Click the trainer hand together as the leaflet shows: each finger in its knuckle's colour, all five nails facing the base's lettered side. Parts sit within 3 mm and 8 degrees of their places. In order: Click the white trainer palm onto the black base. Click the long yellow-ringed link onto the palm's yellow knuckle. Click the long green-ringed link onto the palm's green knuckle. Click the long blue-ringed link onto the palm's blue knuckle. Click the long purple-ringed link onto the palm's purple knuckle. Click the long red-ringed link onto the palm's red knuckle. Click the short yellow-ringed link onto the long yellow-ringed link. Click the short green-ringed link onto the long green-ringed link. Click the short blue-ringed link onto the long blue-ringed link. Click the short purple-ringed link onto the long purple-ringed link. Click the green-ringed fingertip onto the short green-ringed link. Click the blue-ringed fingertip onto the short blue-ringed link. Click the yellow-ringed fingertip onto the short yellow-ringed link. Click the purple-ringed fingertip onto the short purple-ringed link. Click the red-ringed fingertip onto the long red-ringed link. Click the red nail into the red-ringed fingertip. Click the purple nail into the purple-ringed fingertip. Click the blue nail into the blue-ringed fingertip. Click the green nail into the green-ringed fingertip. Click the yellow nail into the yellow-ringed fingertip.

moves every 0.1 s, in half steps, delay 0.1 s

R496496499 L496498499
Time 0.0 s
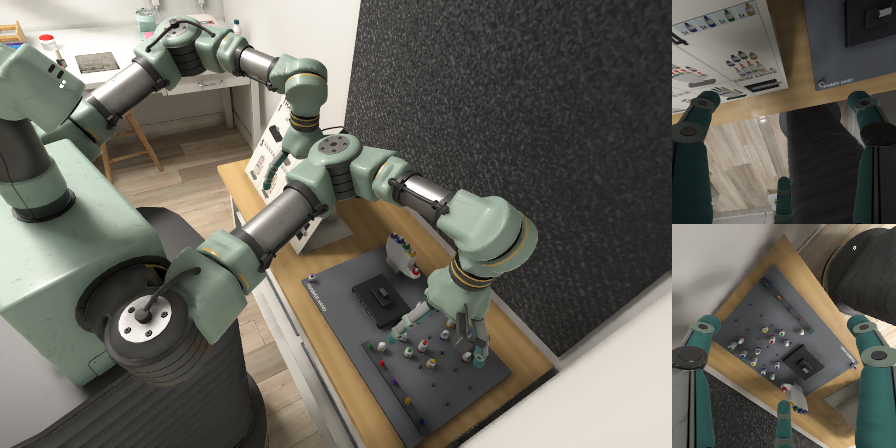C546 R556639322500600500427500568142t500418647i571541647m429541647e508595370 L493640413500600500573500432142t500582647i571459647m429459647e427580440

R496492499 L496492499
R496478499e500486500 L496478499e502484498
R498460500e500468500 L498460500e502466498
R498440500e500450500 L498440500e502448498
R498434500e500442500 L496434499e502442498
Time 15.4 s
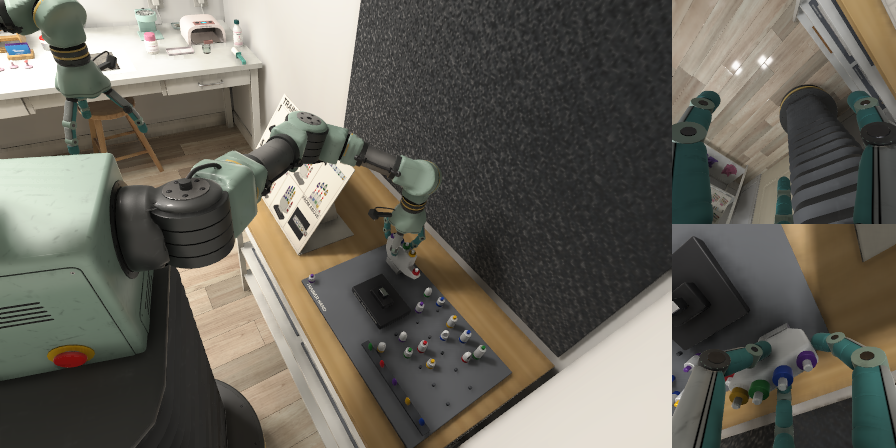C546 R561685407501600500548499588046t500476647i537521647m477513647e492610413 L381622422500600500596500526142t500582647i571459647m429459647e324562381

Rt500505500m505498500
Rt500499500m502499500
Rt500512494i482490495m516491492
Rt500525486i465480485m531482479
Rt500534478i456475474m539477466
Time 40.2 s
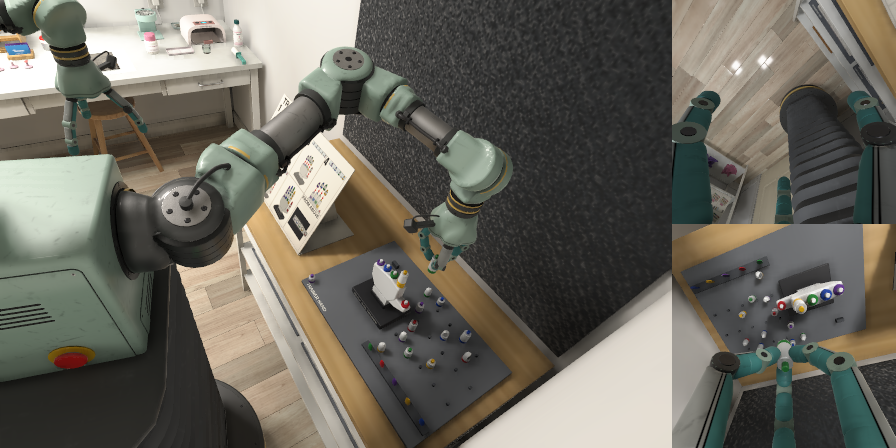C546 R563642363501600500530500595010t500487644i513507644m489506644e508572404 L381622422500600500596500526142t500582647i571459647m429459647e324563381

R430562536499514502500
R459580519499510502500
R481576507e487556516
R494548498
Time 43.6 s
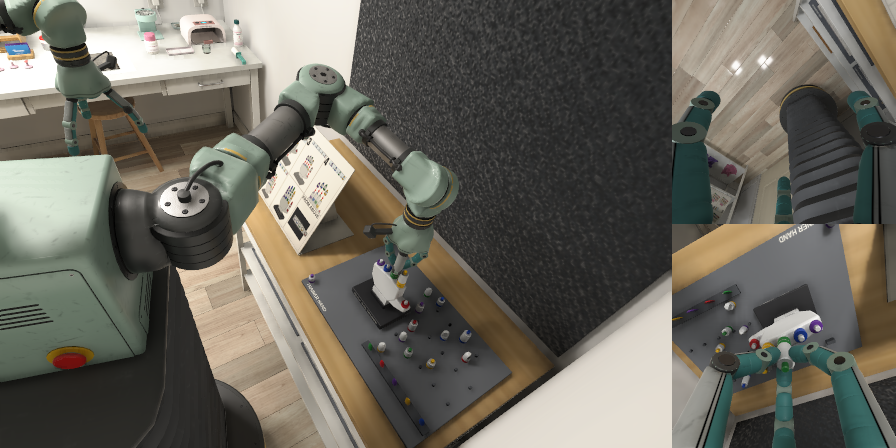C546 R551660371499600502539499592010t500487644i513507644m489506644e498585412 L381622422500600500596500526142t500582647i571459647m429459647e324563381

hold
Rt500523486i471484477m528484477
R498498499t500509495i487493493m512493493
Rt500499500i500500501m500500501
R498496499t500498500i501501500m499501500
Rt500498500i502501500m498501500
R498490496t500497499i503502499m497502499
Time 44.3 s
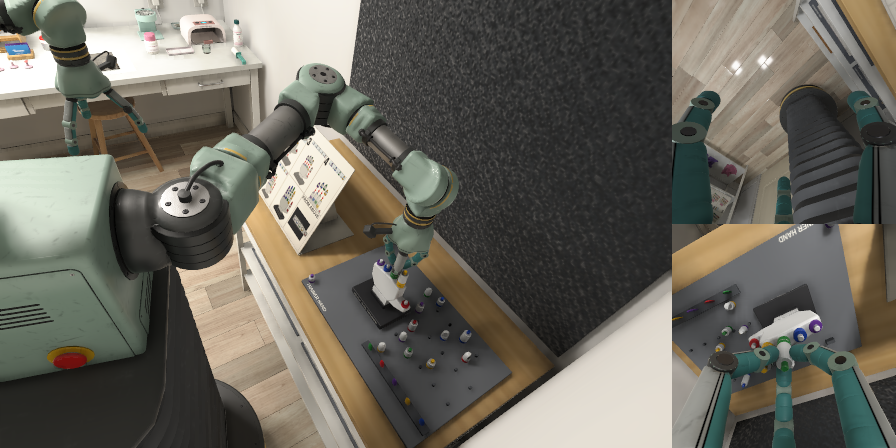C546 R551660371499600502539498592014t500485645i514508645m488507645e498584412 L381622422500600500596500526142t500582647i571459647m429459647e324563381

R498466496t500489501i509506501m489506501
R500438496t500487502i510506502m489507502
R522418488500502500500t500490502i507505502
R547418475t500496501i504502501
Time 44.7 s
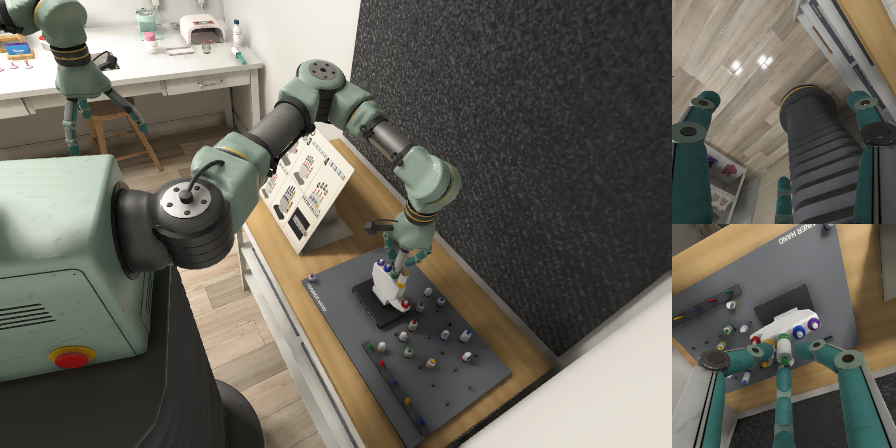C546 R551656371499600502539498592032t500475645i521512645m480512645e498581411 L381622422500600500596500526142t500582647i571459647m429459647e324563381

R580454461498504499500
R600498452498504499500
R603544450498506499500m499500500
R600570452500506500500
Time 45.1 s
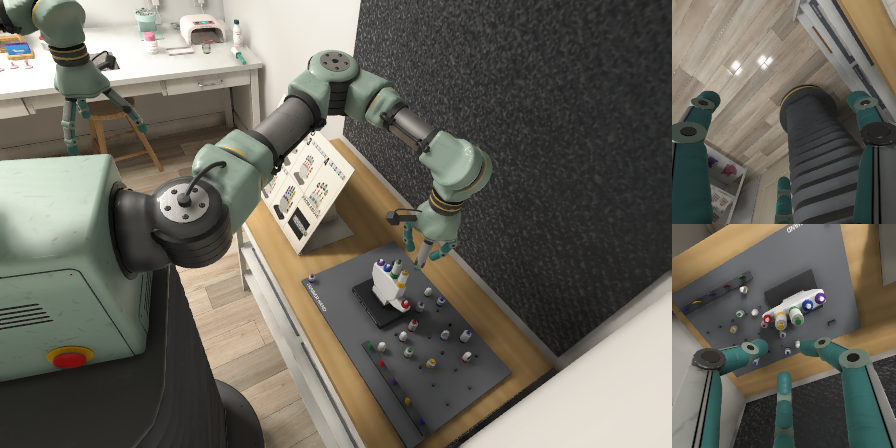C546 R562647366500600501541499591041t500471646i525514646m476514646e507577406 L381622422500600500596500526142t500582647i571459647m429459647e324563381

R589586457500506500500
R584594459e572564444
R580598461499504497500e571564438
R578600460499506497500
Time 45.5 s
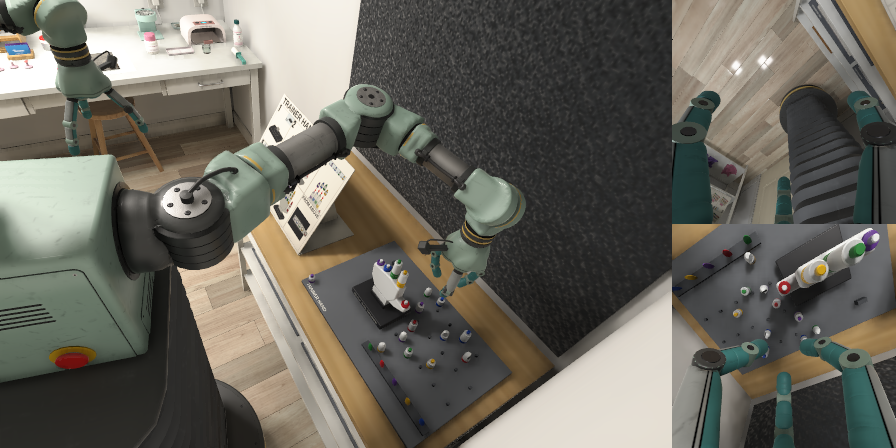C546 R578661359498600501544500590041t500471646i525514646m475514646e522587396 L381622422500600500596500526142t500582647i571459647m429459647e324563381

R580602461499506497500
R577598462499506497500
R567586467499504497500
R552568474499504497500
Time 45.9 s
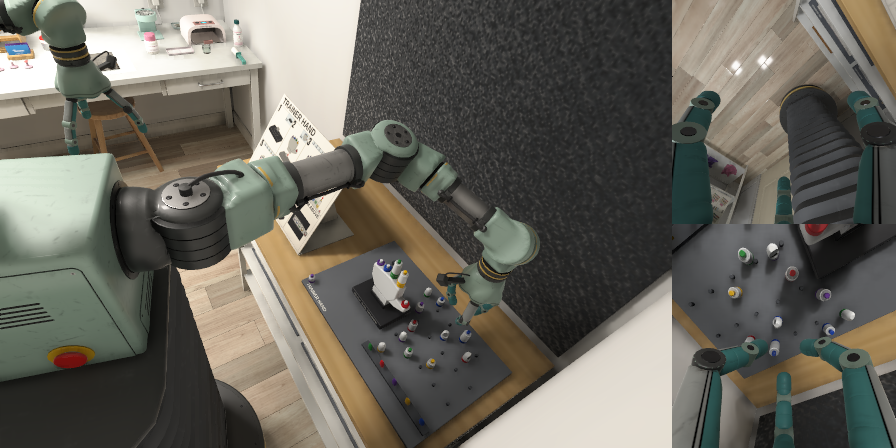C546 R591678353499600500546500589041t500471646i525514646m475514646e533597383 L381622422500600500596500526142t500582647i571459647m429459647e323563381

R530542486
hold
hold
hold
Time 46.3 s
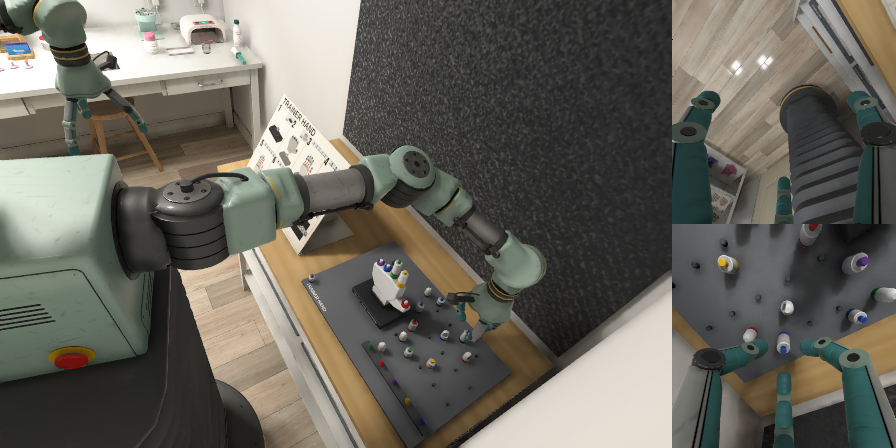C546 R598687350499600500548501588041t500471646i525514646m475514646e539601374 L381622422500600500596500526142t500582647i571459647m429459647e323563381

hold
hold
R499514494t500508500i493496500m507496500
R499530494t500511500i490495500m510494500
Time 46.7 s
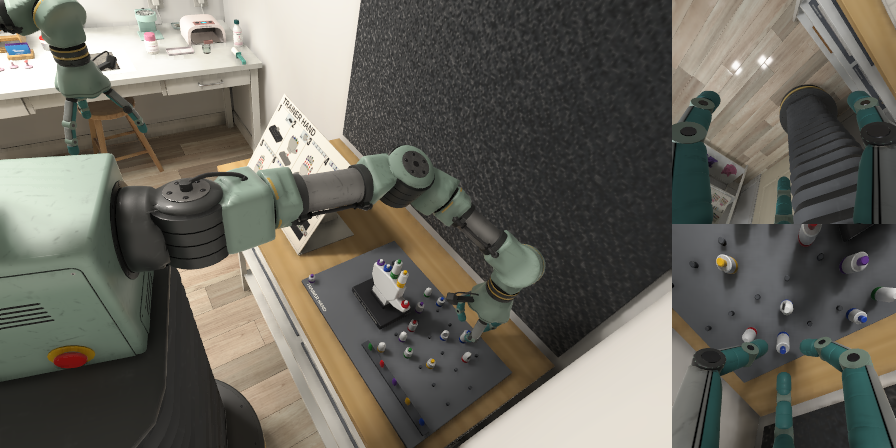C546 R598687350500600500548500588041t500471646i525514646m475514646e539601374 L381622422500600500596500526142t500582647i571459647m429459647e323563381

R499540494t500511500i490494500m510494500
R499538497501500498500t500503500i498499500m502499500
R498524499t500509496i488493494m512493494
Rt500503500i497499500m503499500
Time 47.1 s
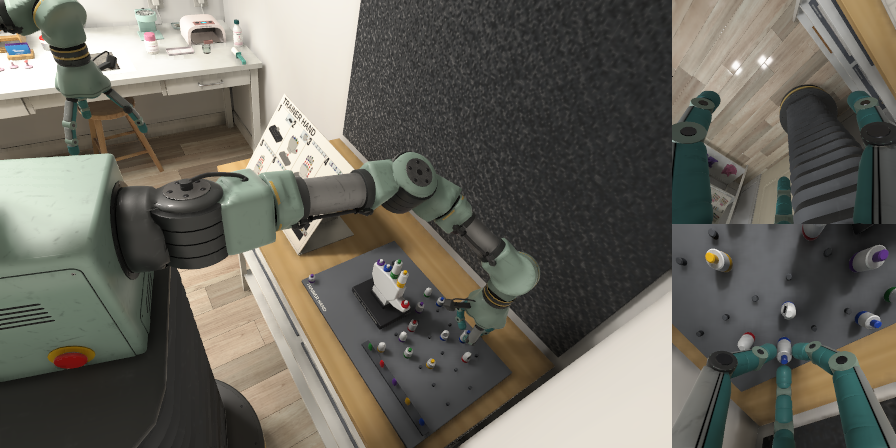C546 R599694349500600500548500588020t500482646i516509647m484509646e540603371 L381622422500600500596500526142t500582647i571459647m429459647e323563381

R497500498t500508497i489494495m510494495
Rt500518490i477487484m523487484
Rt500529479i465480467m535480468
Rt500529479i465480467m535480468
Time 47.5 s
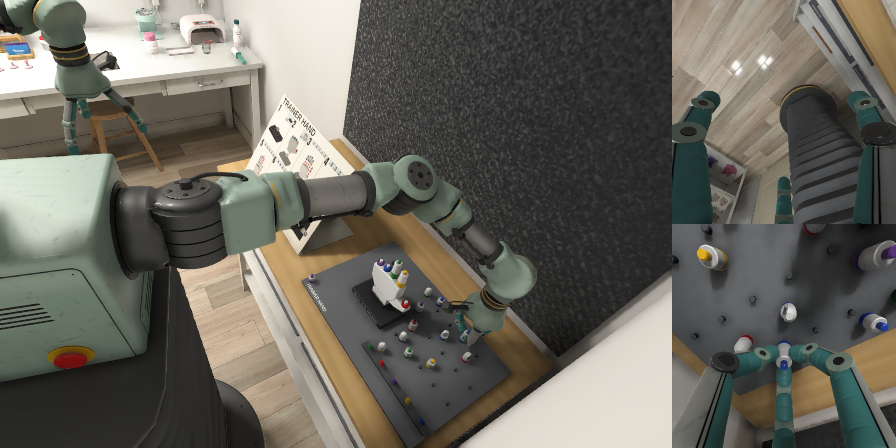C546 R598695349500600500548500588012t500486645i512507645m488507645e540603371 L381622422500600500596500526142t500582647i571459647m429459647e323563381

hold
Ri466480469
Rt500527481m534479468
hold
hold
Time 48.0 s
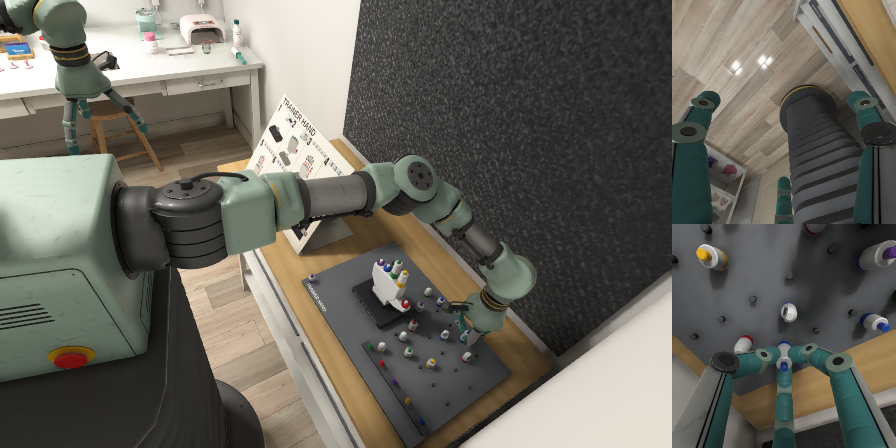C546 R598695349500600500548500588010t500487644i511507644m488507644e540603371 L381622422500600500596500526142t500582647i571459647m429459647e323563381

hold
hold
R497496498
hold
hold
R497496498
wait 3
R497470498
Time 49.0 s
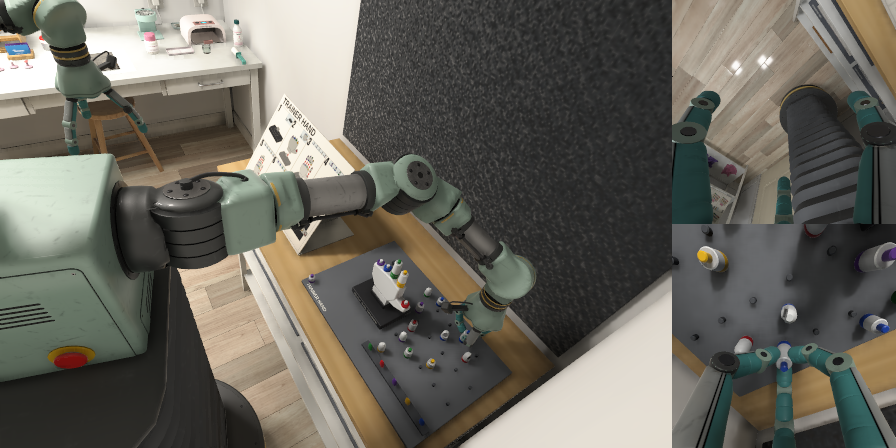C546 R598695349500600500548500588010t500487644i511507644m488507644e540603371 L381622422500600500596500526142t500582647i571459647m429459647e323563381

R490440501
R472410510
R450396522
R433390533
